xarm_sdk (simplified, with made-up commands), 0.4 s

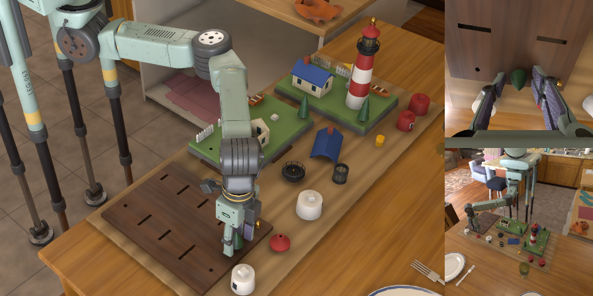R 844 -122 47, 0 -1 -100, -14 99 0, 48. Base. Camera 1314 -698 996, -49 55 -68, 75 66 0
arm.set_servo_cartesian([844.1, -122.1, 47.2, -179.7, -0.1, -172.2])
arm.set_gripper_position(339)
base.move(0.0, 0.0, 0.0)

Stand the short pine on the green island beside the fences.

arm.set_servo_cartesian([844.2, -121.9, 42.8, -179.7, -0.1, -172.1])
arm.set_gripper_position(183)
base.move(-0.1, -0.1, 0.0)
